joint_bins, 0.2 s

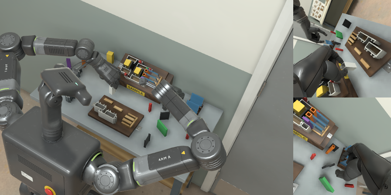R joints 140 50 -123 118 77 -64 72, 510 -209 127, 0 -1 -100, 100 -3 0, 22, tips 15 21 124, 15 73 125, 6 44 74, -10 40 66, -21 39 60. L joints 108 43 -90 109 107 -52 -43, 480 53 111, 33 -7 -94, 17 99 -1, 5, tips 15 -32 124, 16 -59 125, 6 -45 63, -10 -43 56, -22 -42 51. Torso joints 185. Base. Camera -345 -509 1277, 57 27 -78, 50 -86 7

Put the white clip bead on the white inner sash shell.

128 128 128 127 128 128 128 59 128 128 128 128 128 128 128 128 128 128 128 128 128 128 128 139 128 119 147 94 137 190 0 128 128 128 128 128 128 128 128 128 128 128 128 128 128 128 128 128 128 128
